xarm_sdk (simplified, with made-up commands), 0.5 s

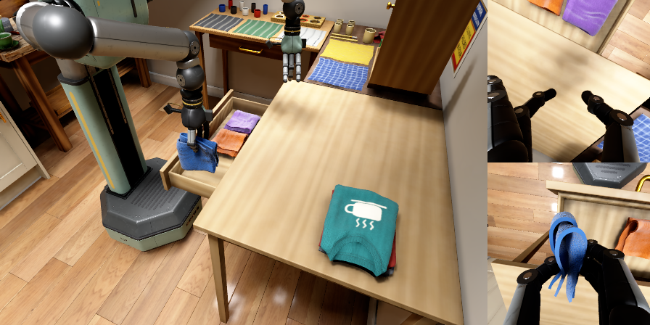R 489 -192 876, 1 -8 -100, -19 98 -8, 8, tips 0 -14 146, 23 15 146, 0 12 147, -23 15 147. L 663 253 941, 10 -18 -98, -32 92 -20, 40, tips 0 30 145, 23 -101 131, 0 -28 147, -23 -102 129. Base. Camera 905 -811 1508, -27 66 -70, 92 38 1
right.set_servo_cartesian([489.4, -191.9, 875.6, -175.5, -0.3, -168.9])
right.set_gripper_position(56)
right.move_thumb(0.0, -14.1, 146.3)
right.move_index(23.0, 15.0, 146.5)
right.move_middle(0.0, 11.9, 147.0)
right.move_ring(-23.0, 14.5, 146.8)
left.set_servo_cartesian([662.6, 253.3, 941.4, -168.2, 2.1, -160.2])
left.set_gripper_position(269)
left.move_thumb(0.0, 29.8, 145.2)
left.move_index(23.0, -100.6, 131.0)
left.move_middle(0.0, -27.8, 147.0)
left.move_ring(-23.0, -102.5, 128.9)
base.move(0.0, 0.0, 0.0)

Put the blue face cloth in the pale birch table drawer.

right.set_servo_cartesian([487.8, -192.2, 842.2, -174.6, -0.5, -179.6])
right.set_gripper_position(0)
right.move_thumb(0.0, -10.2, 145.6)
right.move_index(23.0, 14.8, 147.2)
right.move_middle(0.0, 4.2, 144.7)
right.move_ring(-23.0, 14.4, 146.7)
left.set_servo_cartesian([662.3, 253.1, 941.4, -168.2, 2.0, -160.2])
left.set_gripper_position(268)
left.move_thumb(0.0, 30.0, 145.1)
left.move_index(23.0, -103.0, 128.6)
left.move_middle(0.0, -27.9, 147.0)
left.move_ring(-23.0, -102.7, 128.7)
base.move(0.1, -0.1, 0.0)
